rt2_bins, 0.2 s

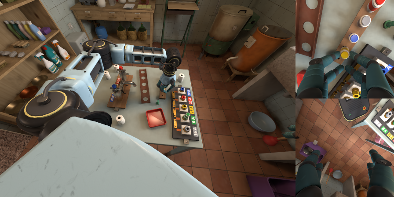R 388 -321 254, 0 0 -100, 38 93 0, 112, tips 19 -66 131, 19 66 131, -19 66 131, -19 -66 131. L 489 171 59, 0 0 -100, 87 -50 0, 16, tips 18 16 131, 19 -17 131, -19 -9 128, -19 8 128. Base. Head 35 57. Camera 111 39 547, 44 31 -84, 57 -82 0

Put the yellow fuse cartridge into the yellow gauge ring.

0 128 128 128 128 128 128 0 128 128 128 128 128 128 128 128 128 128 128 128 128 128 138 128 128 128 253 128 128 128 128 128 128 128 128 128 128 128 128 128 128 128 128 128
